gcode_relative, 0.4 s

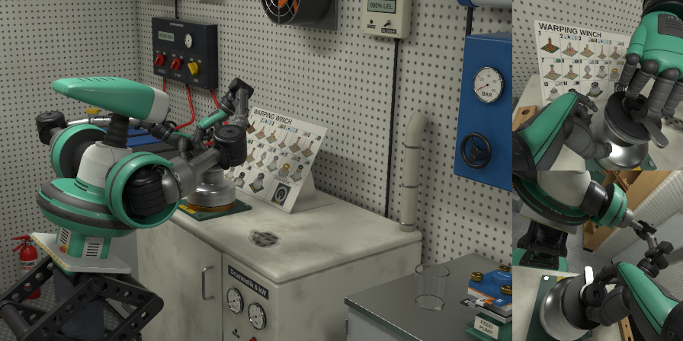R 478 103 1005, 1 0 -100, -87 49 -1, 42, tips 15 18 124, 24 75 126, 6 74 126, -10 40 65, -21 39 58. L 477 174 947, -2 -72 -70, -100 1 2, 44, tips 15 -6 124, 15 -87 125, 7 -43 74, -10 -40 66, -21 -39 60. Base. Camera -661 -1765 1595, 55 78 -29, 82 -58 0

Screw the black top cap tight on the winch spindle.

T1 G91 G1 X0.2 Y0.6 Z-0.3 A0.1 B0.0 C-34.5 S25.7
T1 M100 (thumb) 0.4 9.9 -2.7
T1 M100 (index) -1.2 -7.1 -1.6
T1 M100 (middle) 0.0 -7.3 -1.8
T1 M100 (ring) 0.0 0.0 -2.6
T1 M100 (little) 0.2 -0.3 -3.0
